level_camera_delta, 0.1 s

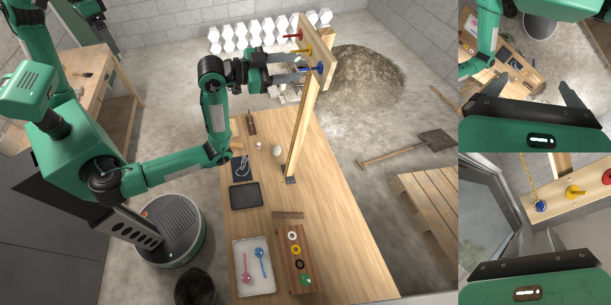R 127 339 475, 99 7 10, -9 -21 97, 54. L -414 308 640, 0 100 0, -66 0 75, 110. Camera 1939, -9 83 55, 99 11 0

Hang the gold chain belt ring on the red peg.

R502524521483498506500 L500500500500500500500
